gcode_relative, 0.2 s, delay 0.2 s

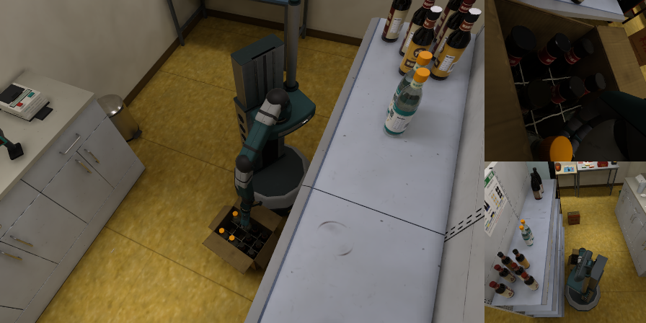R 216 -368 256, -33 0 -95, 71 -65 -25, 24, tips 14 27 123, 21 69 125, 4 63 123. Base. Camera 900 -599 2104, -49 21 -85, 53 84 -10

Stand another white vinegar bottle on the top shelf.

G91 G1 X-0.7 Y0.6 Z6.2 A0.0 B0.0 C0.0 S9.8
M100 (thumb) 0.4 4.8 -2.4
M100 (index) 0.0 -3.3 -0.9
M100 (middle) -0.1 -1.4 -0.5
